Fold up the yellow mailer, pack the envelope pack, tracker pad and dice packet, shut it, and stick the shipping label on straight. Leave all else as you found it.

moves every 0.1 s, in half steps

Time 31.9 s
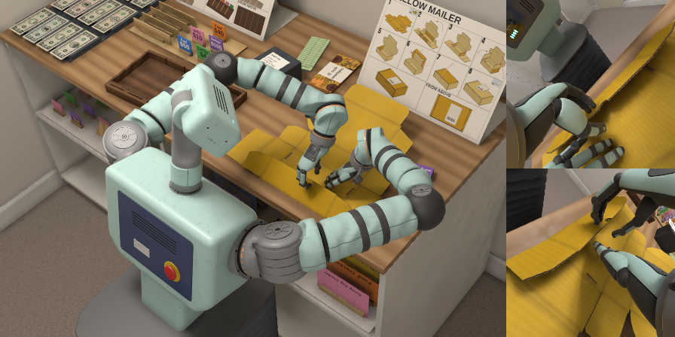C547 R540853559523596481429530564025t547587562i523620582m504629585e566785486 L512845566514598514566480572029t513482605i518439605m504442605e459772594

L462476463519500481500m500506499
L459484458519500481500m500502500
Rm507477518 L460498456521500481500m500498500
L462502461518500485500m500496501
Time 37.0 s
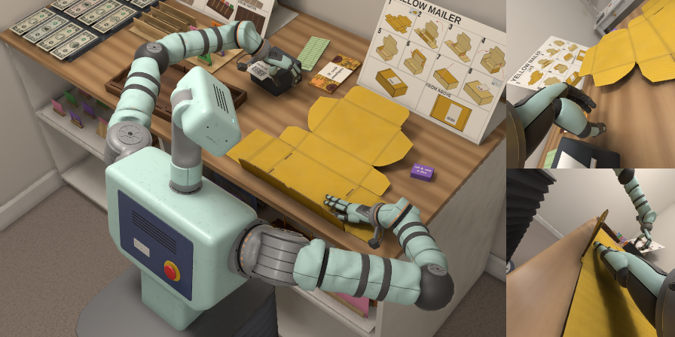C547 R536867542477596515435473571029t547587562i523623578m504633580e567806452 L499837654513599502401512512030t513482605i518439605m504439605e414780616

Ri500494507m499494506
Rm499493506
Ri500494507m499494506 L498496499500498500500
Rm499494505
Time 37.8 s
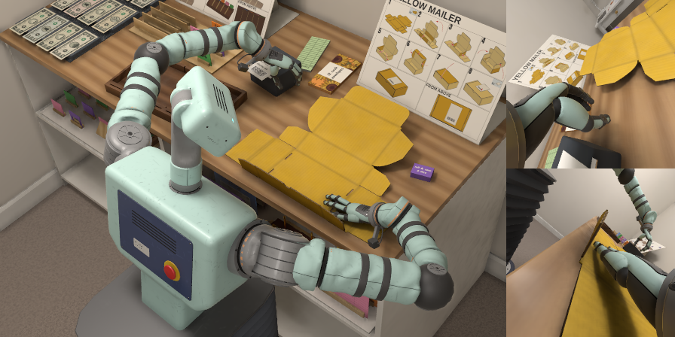C547 R535867542476596515435473571028t547587562i523623579m504632579e567806453 L499837655513599503401512511035t535472603i519421605m504427608e414780616

Ri500491509m499491510 Lt519447463i504461480m500450484
Ri500491509m499491511 Lt497456466i502478484m500469484
Ri500491509m499491511 Lt487473480i501489489
Ri500491509m499490511 Lt490488491m500492492
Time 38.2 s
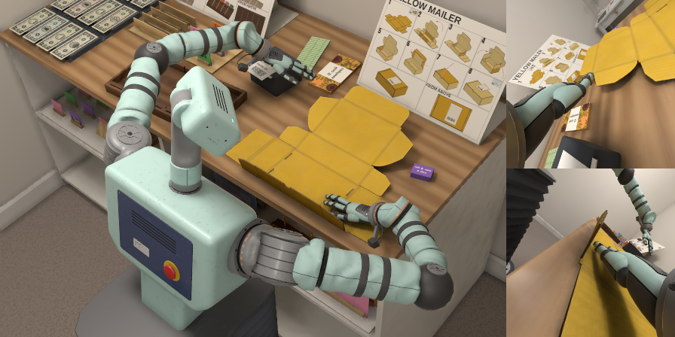C547 R535867542476596515435473571027t547587562i522622580m504631581e567806453 L499837655513599503401512511024t553417564i522383586m503377592e414780616

Ri500491509m499490511 Lm500494494
Rm499490512 L505512497502492501500t497498500
Ri500491510m499489512 L514542494506478502500
Ri500490510 L521562494508468501500
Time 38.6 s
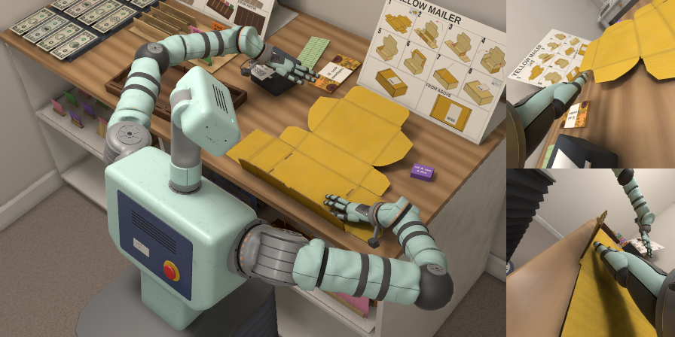C547 R535867542476596515435473571027t547587562i522621580m504631582e567806452 L500840655512599505401512506023t548413562i522382585m503372586e414781616

R501510496493500496500m499490512 L523568493509466499500
Rm499489512 L522570490507474498500
Rm499488513 L518570491505486497500
Rm499486514 L521558486502498494500
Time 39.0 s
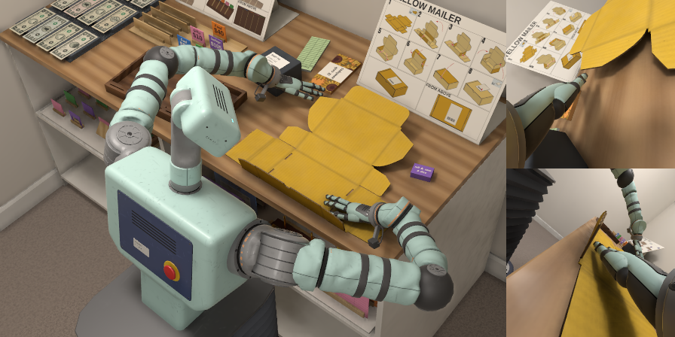C547 R535867542476596515436472571026t547587562i522621581m504631583e567806452 L506858653511599512402513485023t547413563i522382585m503371586e420784616

L536532474501508492500
L541504471499518489500
Rm499486514 L531482474498526487500
Rm499485515 L516466482498530487500
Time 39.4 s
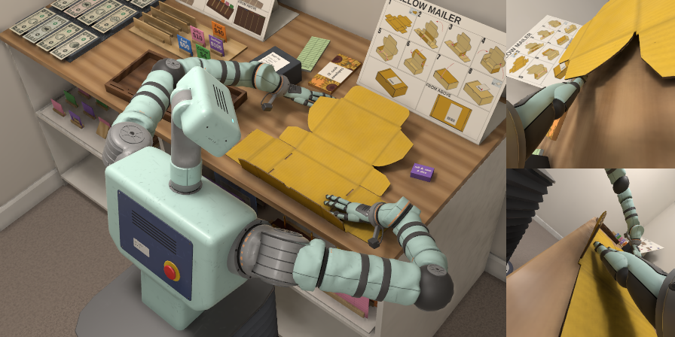C547 R535867542476596516436472571026t547587562i523620581m504631583e567806452 L514861648520598509402520497023t547413563i522382585m503371586e422794615

L504458489498532487500
L498452487498534487500
Rm499484515 L494450479498534487500t500500499
R501512496 L493450470497534491500
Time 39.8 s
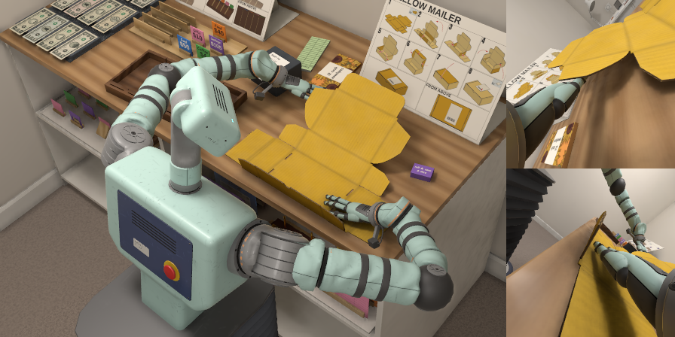C547 R535867542476596516436472571026t547587562i523620582m504631584e567806452 L514851645531595502407530521023t546413563i522382585m503371586e419797615

Rm498483515 L494454460494536492500
L496460453494536494500t500500499
Ri500492508 L498466447492534498500t502500500
L497474442491532501500t503501500
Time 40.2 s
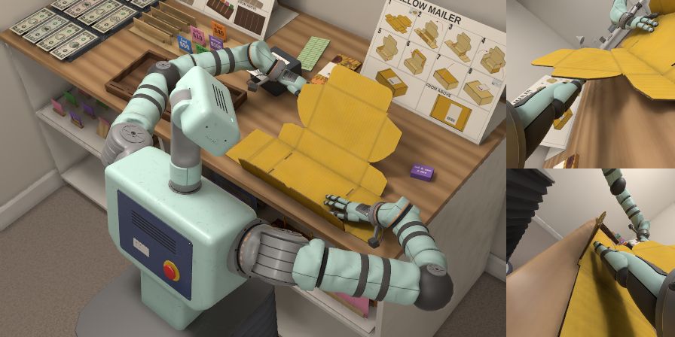C547 R535866542476596516436472571025t547587562i523620582m504630584e567806452 L513842635534593489417535544023t545412562i522382585m503371586e419795615

Ri500493507m498483515 L497484438492532504500t503501500
L495494436494528506500t502500500
L492500434494522511500t501500500
Ri499493507 L487504437496518518500t502500499
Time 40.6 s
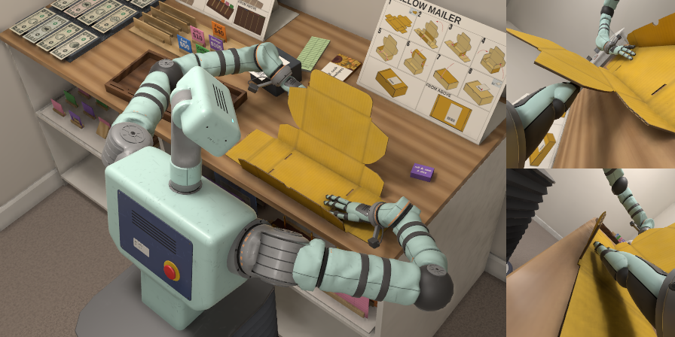C547 R535866542475596516436472571025t547587562i523620582m504630584e567806452 L512841620526594478426534558023t545412563i522382585m503371586e421794615

Rm498482516 L483508440497514522500
Ri499494506 L479510441500508525500
L472512443505502529500t505502500
L468512448507498532500
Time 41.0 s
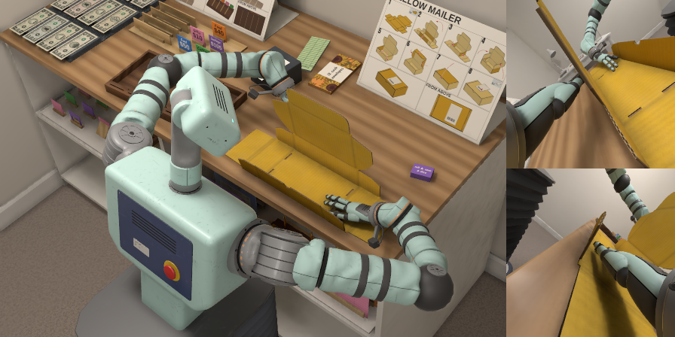C547 R535866542475596516435472571025t547587562i522620582m504630584e567806452 L508843609509597477425522563022t544411562i522382584m503371586e420789615

Ri500494506m499481516 L469510452506492533500t505502501
Rm499481517 L473508452507492532500t505502501
L479508453510494526500
Rm499480517 L486508458515500519500t504502501
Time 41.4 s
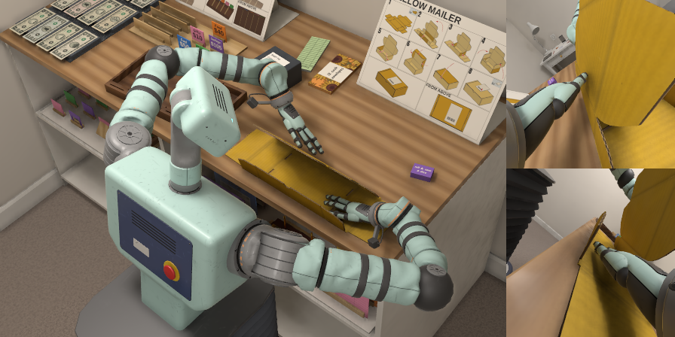C547 R535866542476596516436472571025t547587562i522620582m504630584e567806452 L501846598486597481419500559024t548413562i522382584m503371586e421782615

Ri500495505 L496508461518508508500t502501501
L503506472516510501500i501498497
L502500486t498499500i502498497
L500500494502504501500
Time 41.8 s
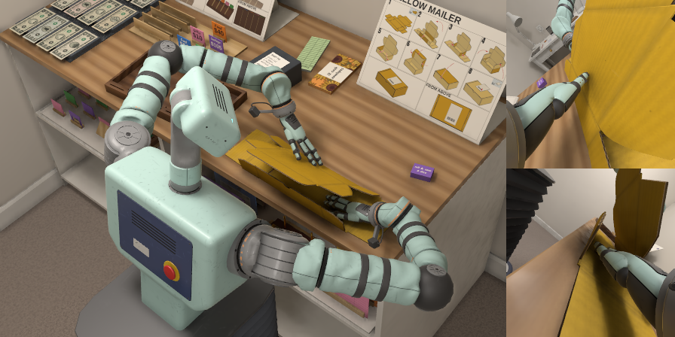C547 R535866542476596516436472571025t547587562i523620582m504630585e567806452 L500848592480598493422489561025t549414563i519381583m503371586e423778615

Rm498479517 Lt498499500i504498497
Lt499500500i504498496
Ri500496504 L499502496i505498496
L496506492t499500500i506498496
L494510492i506498496
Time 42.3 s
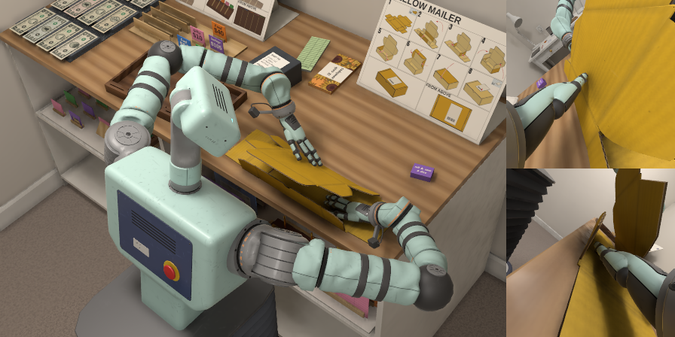C547 R535866542475596516436472571025t547587562i523620582m504629585e566806452 L500848592481598493422489561025t547413562i518380582m503371586e423779615

L495512490i506499496
Ri500497504m498479518 L495512490t501500500i507499496
L493514489i507501498
Ri499497503m498478518 L493512489t499500500i507504501m501500500
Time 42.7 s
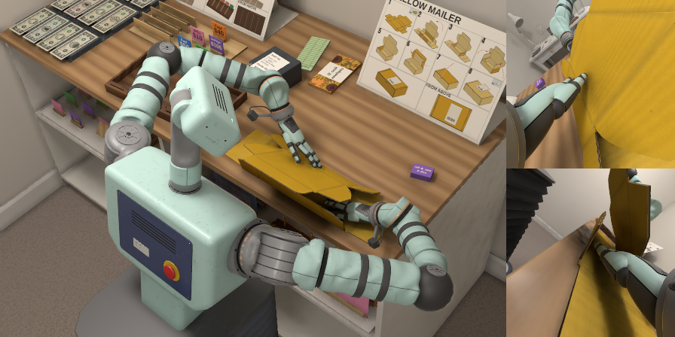C547 R535866542476596516436472571026t547587562i523620582m504630585e566806452 L499850590482598492421490561026t547412562i519377576m502370585e422780615

Ri499494506 Lt500500501i508502502m502501501
Ri499494505 Li508503504
Ri500497503 Li509503505m503502502
Li509504506m504502503
Ri500498502m498477518 Li510504506
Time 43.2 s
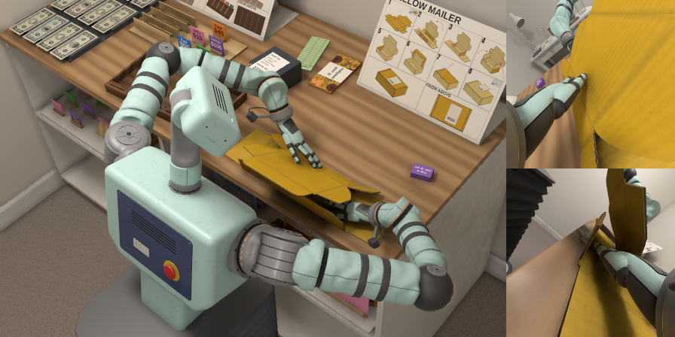C547 R535866542475596516435471571025t547587562i522620582m504629585e566806452 L499850590482598491421491560026t546412562i521377576m502370584e422780615

Lt501501501i510505506m504502503
Li510506507m504502503
Rm498477518 Lm504503503
Ri499498502 Li508506507
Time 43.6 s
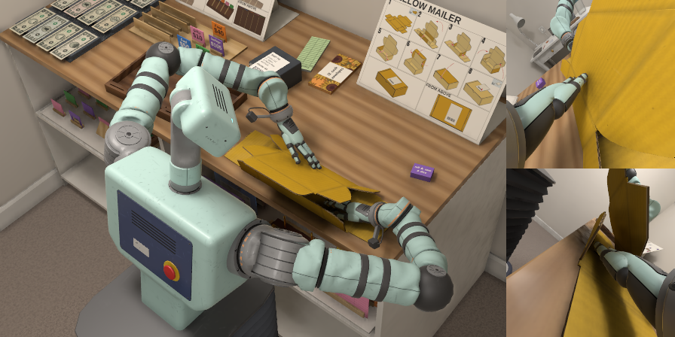C547 R535866542475596516435471571025t547587562i523620582m504629585e566806452 L499850590482598491421491560027t547413563i523377577m504370585e422780615

Li508508509m503503503
Lm502502502
hold
Rm497477518 Lm502502502
Li508507507
